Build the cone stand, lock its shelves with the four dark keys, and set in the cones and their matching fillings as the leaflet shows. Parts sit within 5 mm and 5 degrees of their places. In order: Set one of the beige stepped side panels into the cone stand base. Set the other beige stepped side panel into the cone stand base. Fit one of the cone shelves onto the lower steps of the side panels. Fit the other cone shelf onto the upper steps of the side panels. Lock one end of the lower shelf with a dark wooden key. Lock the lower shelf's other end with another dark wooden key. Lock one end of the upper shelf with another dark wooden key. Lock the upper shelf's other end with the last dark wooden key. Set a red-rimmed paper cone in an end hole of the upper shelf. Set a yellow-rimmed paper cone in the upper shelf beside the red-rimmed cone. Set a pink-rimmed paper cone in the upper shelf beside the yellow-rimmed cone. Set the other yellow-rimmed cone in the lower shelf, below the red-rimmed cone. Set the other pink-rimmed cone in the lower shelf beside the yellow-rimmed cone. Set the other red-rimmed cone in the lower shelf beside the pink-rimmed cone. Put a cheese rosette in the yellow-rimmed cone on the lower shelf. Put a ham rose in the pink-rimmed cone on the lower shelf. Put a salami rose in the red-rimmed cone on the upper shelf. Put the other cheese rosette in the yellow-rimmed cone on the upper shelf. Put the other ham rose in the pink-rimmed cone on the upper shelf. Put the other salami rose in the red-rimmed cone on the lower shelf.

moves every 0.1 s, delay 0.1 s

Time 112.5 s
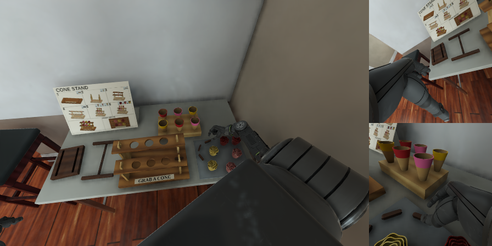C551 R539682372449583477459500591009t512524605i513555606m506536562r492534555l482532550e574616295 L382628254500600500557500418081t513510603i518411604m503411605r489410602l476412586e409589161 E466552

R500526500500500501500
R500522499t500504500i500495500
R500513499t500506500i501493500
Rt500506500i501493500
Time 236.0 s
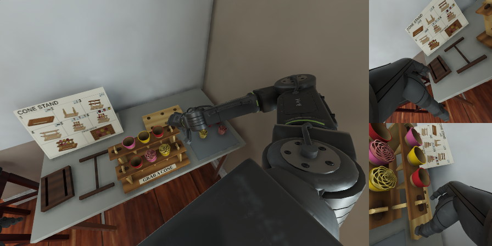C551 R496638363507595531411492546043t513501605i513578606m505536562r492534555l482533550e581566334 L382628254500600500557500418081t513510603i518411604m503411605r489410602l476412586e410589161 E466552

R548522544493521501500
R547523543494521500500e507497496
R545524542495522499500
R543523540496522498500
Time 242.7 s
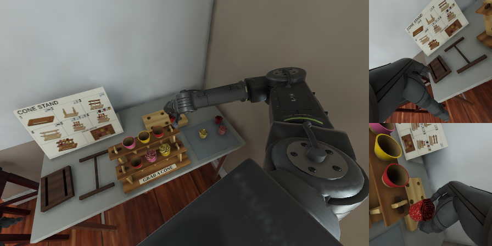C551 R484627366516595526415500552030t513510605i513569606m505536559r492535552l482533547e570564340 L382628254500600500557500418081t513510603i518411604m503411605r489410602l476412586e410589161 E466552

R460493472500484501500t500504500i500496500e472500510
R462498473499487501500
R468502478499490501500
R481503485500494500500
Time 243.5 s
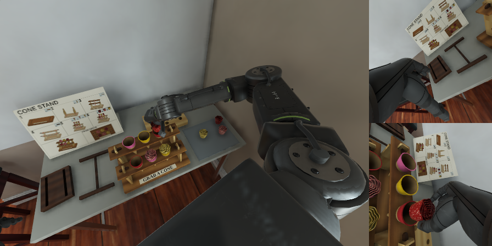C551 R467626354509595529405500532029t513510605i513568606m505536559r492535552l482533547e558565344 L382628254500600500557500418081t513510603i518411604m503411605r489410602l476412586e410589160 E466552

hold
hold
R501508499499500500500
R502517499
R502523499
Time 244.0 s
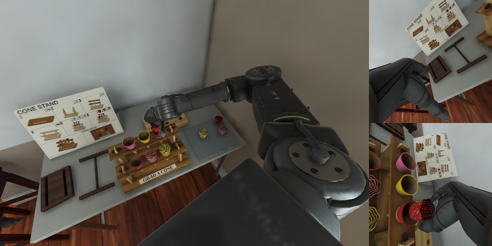C551 R467628354509595528405500532029t513511605i513568606m505536559r492535552l482533547e558567344 L382628254500600500557500418081t513510603i518411604m503411605r489410602l476412586e410589161 E466552

R502522499
R501517500
R501512500t500503500i500498500
Rt500501500i500499500
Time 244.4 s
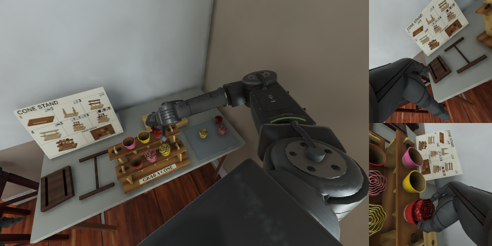C551 R467635354510596528405500532029t513511605i513568606m505536559r492535552l482533547e557570343 L382628254500600500557500418081t513510603i518411604m503411605r489410602l476412586e410589160 E466552

Rt500499500i500501500
Rt500498500i500502500
Rt500498500i500502500
Rt500497500i500503500
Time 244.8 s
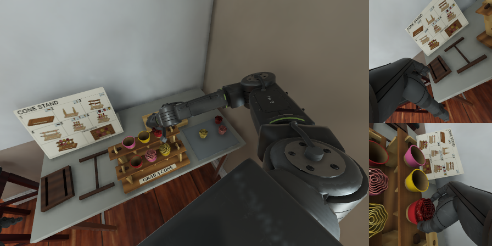C551 R467636355510596528405500532032t513509605i513570606m505536559r492535552l482533547e557570343 L382628254500600500557500418081t513510603i518411604m503411605r489410602l476412586e410589161 E466552

Rt500494500i500506500m500500501r500500501
Rt500491500i500507500m500500502r500500502l500500501
Rt500493500m500500503
Rt500497500r500500502l500500501
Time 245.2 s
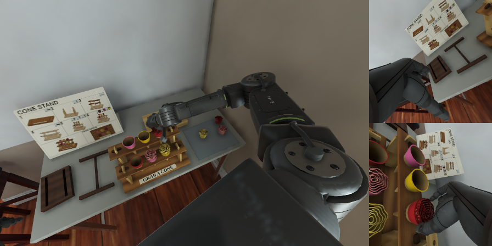C551 R467636355510596528405500532042t512502605i513576606m505536560r492534553l482533548e557570343 L382628254500600500557500418081t513510603i518411604m503411605r489410602l476412586e410589160 E466552

Rl500500501
R502500499499500500500t500501500l500500501
Rr500499501l500500501
hold
R501499499
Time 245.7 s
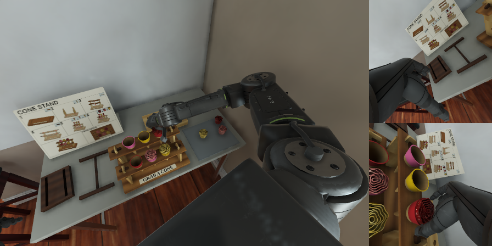C551 R468636354510596527405500532043t512501605i513577606m505536562r492533556l482533549e557570343 L382628254500600500557500418081t513510603i518411604m503411605r489410602l476412586e410589160 E466552

hold
hold
R505487501
R512478504501500500500
R527480510503500499500e525483497
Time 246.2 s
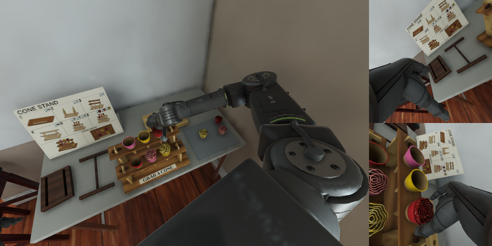C551 R470632355510596528405500532043t512501605i513577606m505536562r492533556l482533549e559569343 L382628254500600500557500418081t513510603i518411604m503411605r489410602l476412586e410589160 E466552

R541492516505500499500e535486492
R551507520506500498500
R554518521507500498500
R554525521507500497500
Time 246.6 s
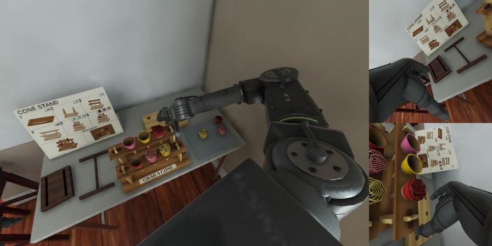C551 R486634362511593535405500532043t512501605i513577606m505536562r492533556l482533549e572565339 L382628254500600500557500418081t513510603i518411604m503411605r489410602l476412586e410589160 E466552

R553529521507500497500
R552531521507500498500
R552532520507500498500
R551534519507500498500
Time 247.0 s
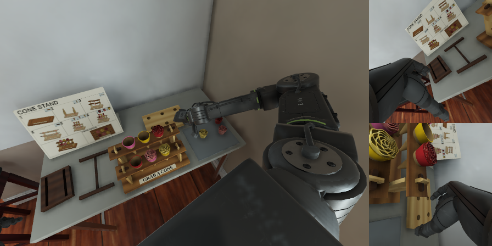C551 R502644369513590541405499532043t512501605i513577606m505536562r492533556l482533549e582566333 L382628254500600500557500418081t513510603i518411604m503411605r489410602l476412586e410589161 E466552

R550535519507500497500
R547537518507500497500
R545539517507500497500
R540541515507500498500e501515494
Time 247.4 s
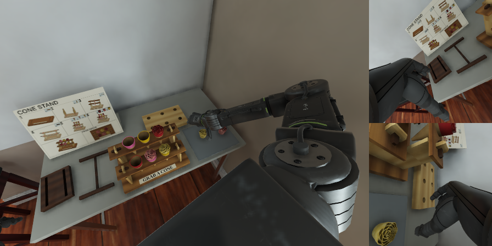C551 R518656377516586549405500532043t512501605i513577606m505536562r492533556l482533549e587569329 L382628254500600500557500418081t513510603i518411604m503411605r489410602l476412586e409589161 E466552

R534541513507500498500
R525539508
R516534505503500499500
R509523501502500499500
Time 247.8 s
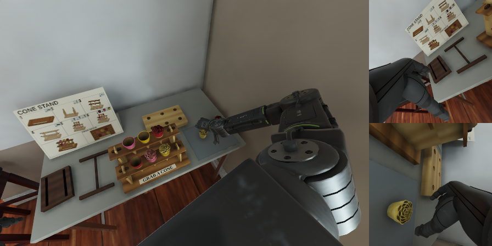C551 R528670381518583554405500532043t512501605i513577606m505536562r492533556l482533549e585576328 L382628254500600500557500418081t513510603i518411604m503411605r489410602l476412586e409589161 E466552

hold
hold
hold
hold
hold
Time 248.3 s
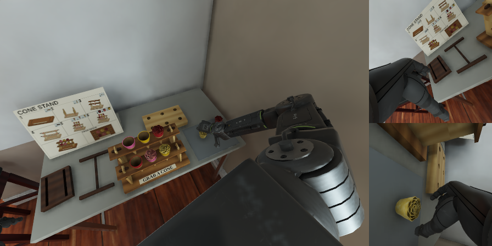C551 R529673381518582554405500532043t512501605i513577606m505536562r492533556l482533549e584578327 L382628254500600500557500418081t513510603i518411604m503411605r489410602l476412586e409589161 E466552

R500499500
R499499500
R499499500
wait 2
R500511499
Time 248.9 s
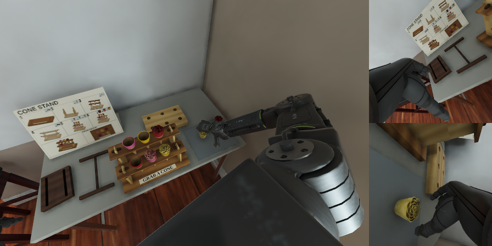C551 R529673381518582555405500532043t512501605i513577606m505536562r492533556l482533549e584579327 L382628254500600500557500418081t513510603i518411604m503411605r489410602l476412586e409589161 E466552

R501521499t500501500i500499500
R501525499t500503500i500497500
R501521499
R501513498t500503500i500497500
